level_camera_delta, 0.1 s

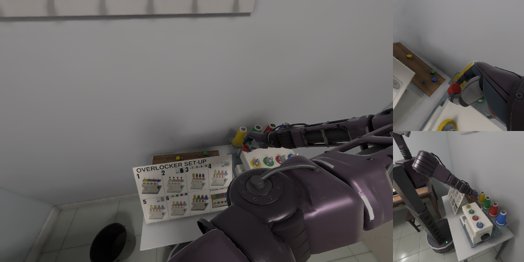R 230 493 369, -24 97 -4, -26 -3 96, 13, tips 13 20 104, 13 54 105, 6 38 52, -8 35 47, -18 35 43. Base. Head -45 46. Camera 751, 0 72 69, 100 0 0

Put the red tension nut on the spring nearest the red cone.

R559482501497503499487t501513497i502489497m500500500r500500500l500500500 B500500500 E501500
